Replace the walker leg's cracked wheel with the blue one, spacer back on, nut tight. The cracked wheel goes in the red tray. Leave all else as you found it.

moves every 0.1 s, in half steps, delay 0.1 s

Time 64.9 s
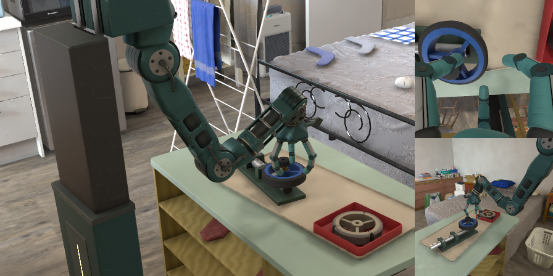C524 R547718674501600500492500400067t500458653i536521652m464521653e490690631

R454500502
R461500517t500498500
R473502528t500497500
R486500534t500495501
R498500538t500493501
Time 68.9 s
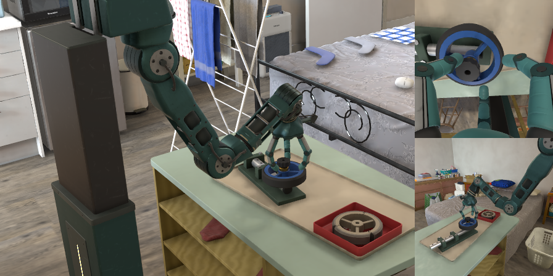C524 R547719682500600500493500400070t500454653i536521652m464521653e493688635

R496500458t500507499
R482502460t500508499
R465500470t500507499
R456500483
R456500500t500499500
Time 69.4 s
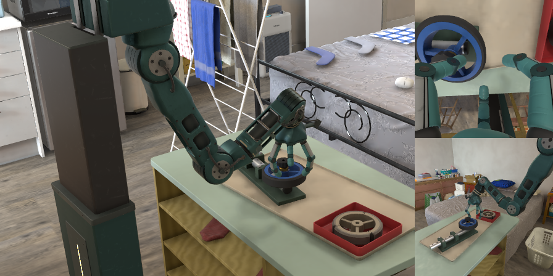C524 R544719673500600500492500400065t500461652i536521652m464521653e488691630

R462502515t500497500
R473502528t500496501
R485500536t500495501
R498500540t500493501
R512500542t500491502
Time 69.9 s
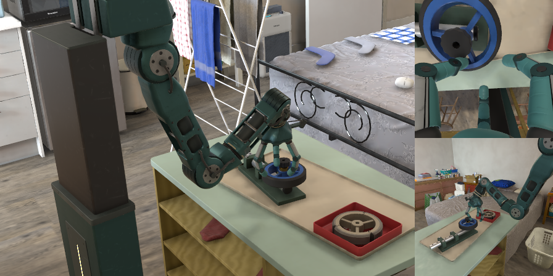C524 R536719678500600500493500400064t500464651i536521652m464521653e485692632

R526500536t500491502
R535500527t500492501
R533500516
R525500510
R511500505t500503500
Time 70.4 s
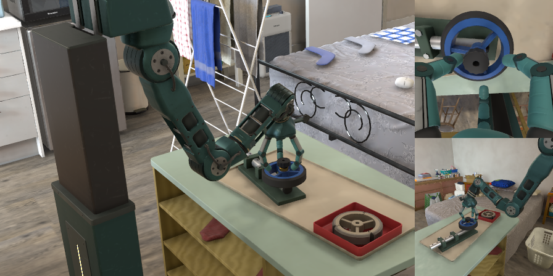C524 R542719686500600500493500400070t500453653i536521652m464521653e490689636

Rt500504500
Rt500504500
hold
R503500500t500503500i498499500m503498500
R502500504500498500500t500506500i496498500m505497500
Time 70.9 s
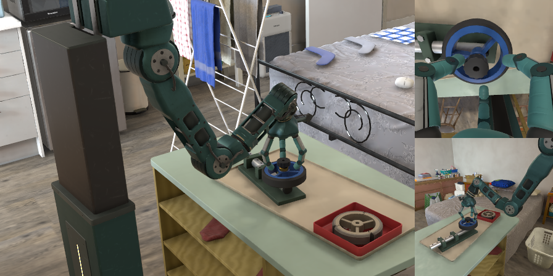C524 R543719686500600500493500400068t500458653i536521652m464521653e490689636

R501502508500494500500
R499502512500488500500t500500499i496498500m505497499
R501504513500484500500i496498500m504497499
R502504511500478500500t500497500i496498500m503498500
R501502508500472500500t500502500i499499500m501499500
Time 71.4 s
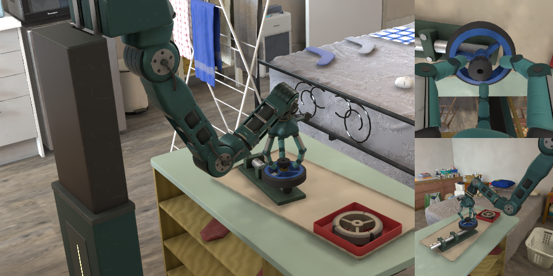C524 R543720689500600500503500400056t500460652i531518652m471517652e492687638

R501500506500470500500t500507499i495497498m505497498
R499500502500470500500t500504500i498499500m501500500
R500500500502462501500t500504501
R500500500502456501500t500506500i498499501m501500501
R500500500500464500500t500511500i497498501m503498501
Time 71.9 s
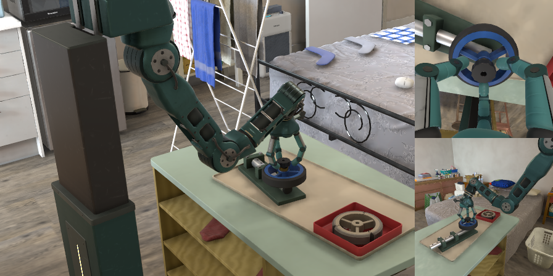C524 R543720690500600500533500406049t500466653i527516652m473516652e497685640

R500500500500474500500t500505500i496498500
R500500500500484500500t500505500i496497500m504498500
R501500498499496502500t500499500i495497500m505497500
R500500500500516500500t500503499i497498499m504498499
R500500500500540500500t500508497i492495496m509495496
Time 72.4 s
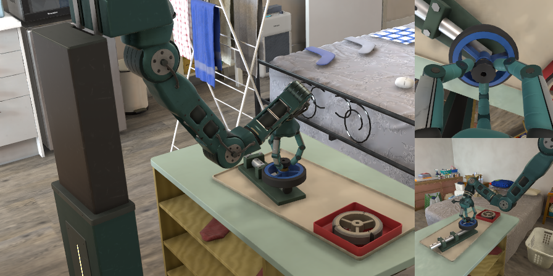C524 R543720690500600500548500412037t500472653i523513653m477513653e498684641

R498500499500570500500t500513495i487492493m514492493
R498500499500592500500t500513495m514492493
R498500499498604499500
R498498499498606499500t500509497i491494496m510494496
R500498500501590498500t500503499i497498499m503498499
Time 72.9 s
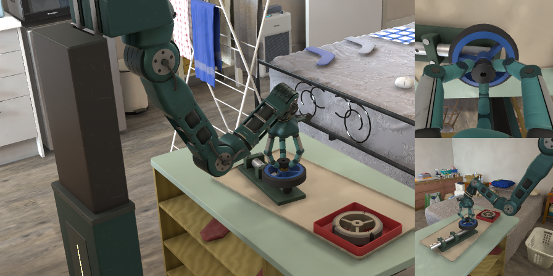C524 R543720690500600499475499403034t500474652i522512652m478513652e488689638

R500498500501564498500t500499500i501500500m499500500
R500498500500512500500t500498500i501501500
R500500500498464499500t500498500i501501500m499501500
R500500500498424499500t500498500i502501500m498501500
R500500500500402500500t500497500i503502500m497502500
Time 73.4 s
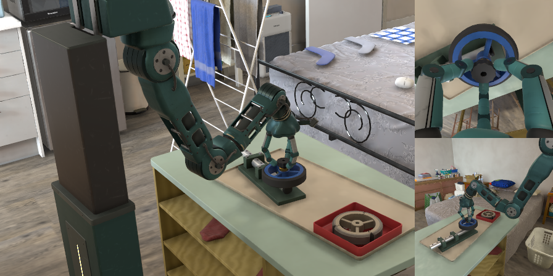C524 R543720690500600499459500409039t500471652i523514652m476514653e488689638

R501500498502396501500i503502500m497502500
R503500500502400501500t500503500i498499500m503498500
R502500501500420500500t500505500i496498500
R502498501500444500500m505497500
R500500500499470502500t500499500i496498500m501499500
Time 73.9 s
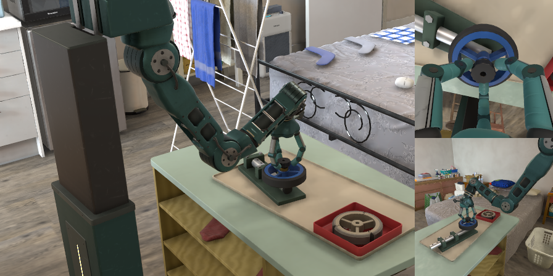C524 R543720690501600500541500409038t500472653i523514652m477514653e498684641

Rt500504499i496498499m505497498
R500500500500516500500t500508497i492495496m510494495
R500500500500540500500
R500500500500568500500t500508497i491495496m510494496
R500498500500592500500
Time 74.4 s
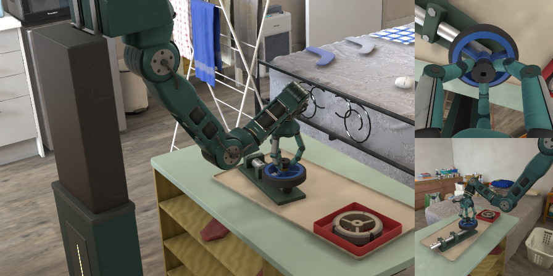C524 R543720690500600500531500405034t500474652i522513652m478513652e495686639

R498498499501606498500
R500500500501606498500i490494496m511494495
R500498500500590500500t500509496i489494495m512493494
R500498500500566500500t500510496i487493494m514492493
R500498500500536497500t500509497i489494495m512493495
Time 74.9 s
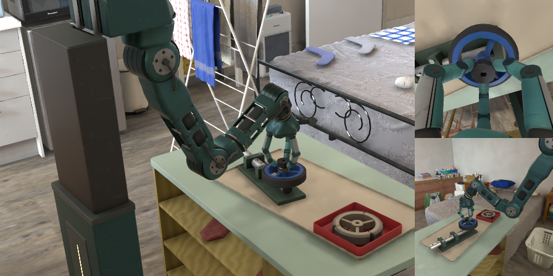C524 R543720690499600500447500415034t500474652i522512652m478512652e486690638

R500498500500514497500t500507498i491495496m510495496
R500498500500502500500
hold
Rm510495496
Rt500505498i493496497m508496497
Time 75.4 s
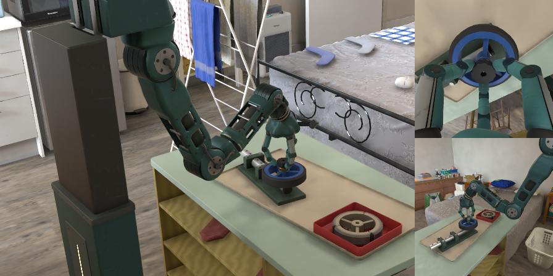C524 R543720690500600500438500421034t500474652i522513652m478513652e485690638

Rt500502499i498499499m503499499
Rt500499500i501500500m499500500
R500498500500496500500t500499500
R500500500500488500500t500498500i501501500m499501500
R500500500500470500500t500498500i502501500m498501500
R501500498500450500500t500497500i503502500m497502500
R501500498499424502500t500497500m497502500
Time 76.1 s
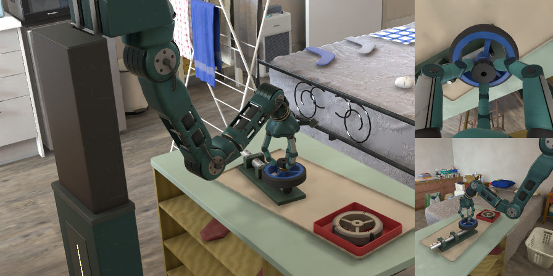C524 R543720690500600500451500413040t500471652i524514652m476514652e487690637

R500500500499406502500i502501500
R500500500500400500500i502501500m498501500
R500500500502404501500t500503500i498499500m503498500
R502500501502424501500t500505500i497498500m504497500
R502500501500446500500
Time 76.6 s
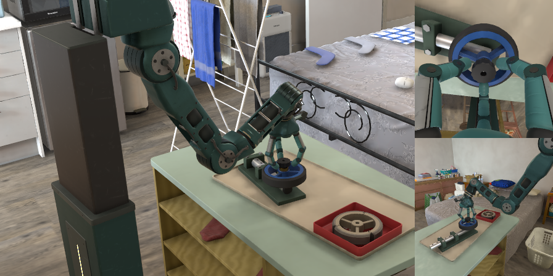C524 R543720690500600500532500405043t500470652i526515652m474515653e497685640

R500500500500470500500t500505500i497498500m505497500
Rt500500501i497498500
R501500498500512500500t500499500i497498501m500500499
R501500498500534500500t500505498i496498498m505497497
R500500500500558500500t500509497i491495496m511494495
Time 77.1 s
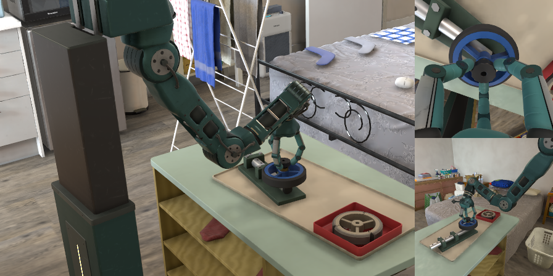C524 R543720690500600500543500410037t500473653i522513653m477513653e497685640

R500500500500576500500t500511496i490494495m513493495
R500500500500586500500t500508497i492496496m510494496
R500498500500586500500
R500498500500574500500
R500498500500556497500i492496497
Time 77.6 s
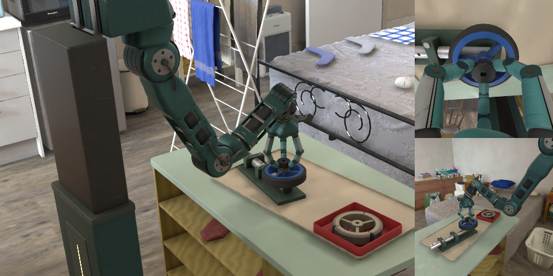C524 R543720690499600500474500403034t500474652i522513652m478513652e489689638

R500498500500530497500
R500498500500510500500
hold
R500498500500500500500t500509497i490494496m512493495
Rt500507497i492495496m510495496
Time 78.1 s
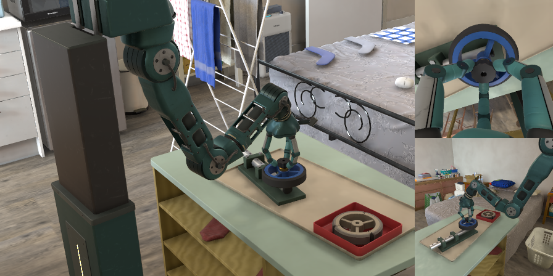C524 R543720690500600500456500410034t500474652i522513652m478513652e487690637

Rt500502499i497499499m503498499
R500498500500498500500t500499500i501500500m499500500
R500498500500496500500t500499500i501501500m499501500
R500500500500490500500t500498500i502501500m498501500
R500500500500476500500t500498500i502501500m498501500
R500500500500460500500t500496500i503502500m497502500
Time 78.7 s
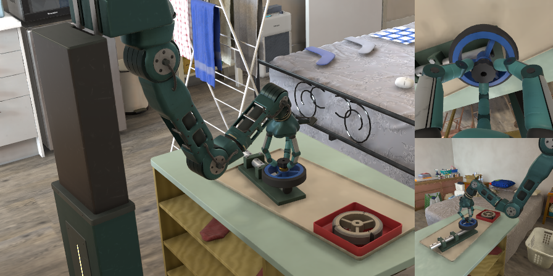C524 R543720690500600500462500408039t500472652i524514652m476514652e488689637

R501500498500444500500m497502500
R500502500499434502500t500503500i498499500m503498500
R500500500500442500500t500505500
R500500500500458500500t500505500i497498500
R500500500500476500500t500505500i497498500m504498500
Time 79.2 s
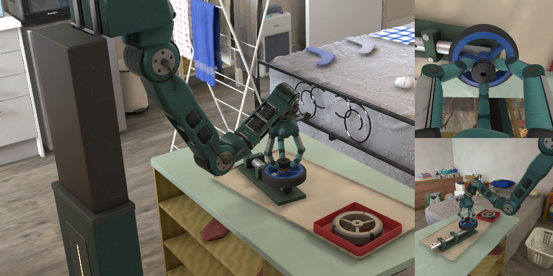C524 R543720690501600500510500401038t500473653i524514652m477514653e493687639

Rt500501499i499500500m502499499
R500500497499508502500t500504498i495497498m507496497
R500500497499524502500t500508497i491495496m511494495
R500500500500542500500t500511496i487493495m514492494
R500498500501554498500t500511496i488493495
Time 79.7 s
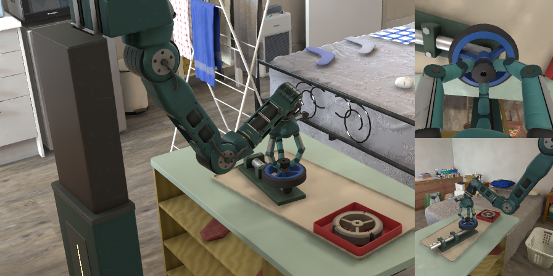C524 R543720690500600499506499400034t500474652i522513652m478513652e492687638

R500498500501552498500
R500498500500540500500
R500498500500524500500
hold
hold
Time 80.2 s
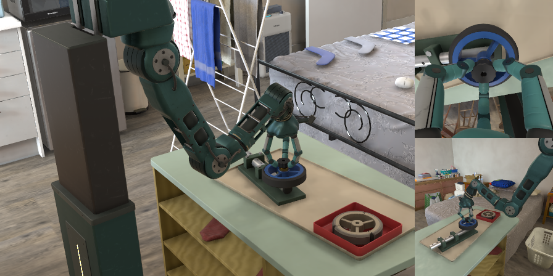C524 R543720690500600500472500404034t500475652i522512652m478513652e489689638

hold
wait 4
Rt500519491i479488488m523487487
R501498498500508500500t500529484i467481477m535480475
R501498498500526500500t500532482i464479473m538478471
R501496498500540500500t500531482i464479473
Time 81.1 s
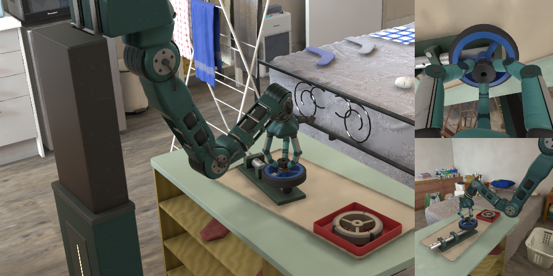C524 R543720690500600500469500405032t500476652i521512651m479512652e488689637

R500496500500530500500
hold
hold
hold
hold
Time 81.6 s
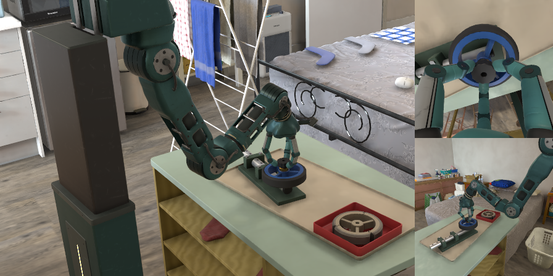C524 R543720690500600500456500410032t500476652i521512651m479512652e487690638

hold
R501494498
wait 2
R500494497501516498500
R501494498501522498500
R501494498500518500500
hold
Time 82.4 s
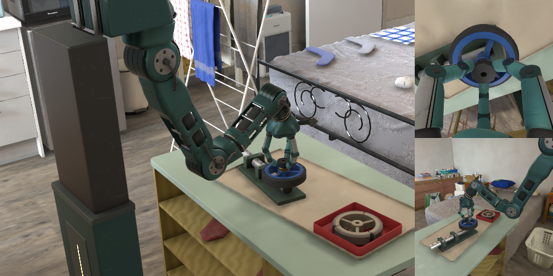C524 R543720690500600500451500413032t500476652i521512651m479512652e487690637

hold
Rt500524488i471483482m530482481
Rt500509496i489494495m511493495
Rt500499500i500500501m500500501
R500494500t500499500i501501500m499500500
R497486500t500499500i502501500m500500499
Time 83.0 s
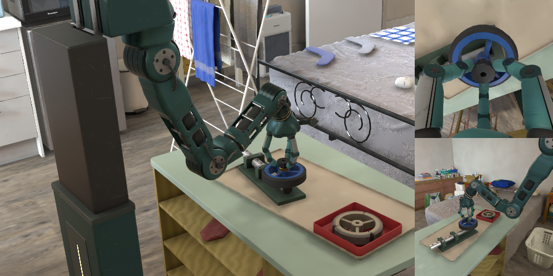C524 R543719689500600500449500414037t500473652i522513652m476514653e487690638

R497476500t500499499i502501499m500500498
R497462498503498495500t500495500i505503500m496502499
R495452497508492489500t500489500i510506500m490506500
R490452490513486482500t500485501i514508501m486508501
R485456487515480479500t500483500i516509500m484509500
